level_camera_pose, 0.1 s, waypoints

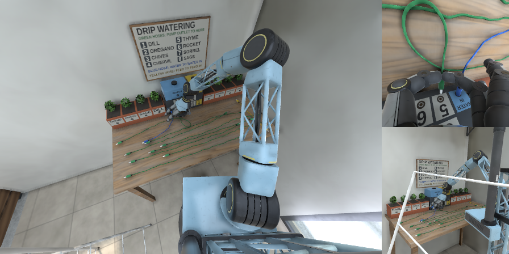R -98 775 676, -36 93 -4, -86 -35 -37, 0, tips 0 -19 157, 30 96 176, 0 2 160, -30 95 176. Base. Head -2 54. Camera 1605, 0 81 59, 100 0 0
R476694419464593496414465463000t500500500i500500500m500500500r500500500 B500500500 E500500

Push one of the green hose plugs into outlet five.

R475695420463593497414465464000t500509496i500499500m500488492r500499501
